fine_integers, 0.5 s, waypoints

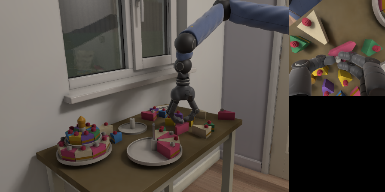R 671 -248 43, 1 1 -100, 91 41 1, 6, tips 0 -16 158, 15 13 159, -15 13 160. Base. Camera 595 790 441, 23 -94 -25, -97 -23 -4
67097,-24810,4297,17077,26335,146,627,0,-1604,15767,1517,1267,15948,-1517,1279,15961,0,0,0

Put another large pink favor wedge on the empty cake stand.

68485,-22963,9908,15963,27039,207,0,0,-1314,15674,1517,1117,15863,-1517,979,15860,2,-1,-1
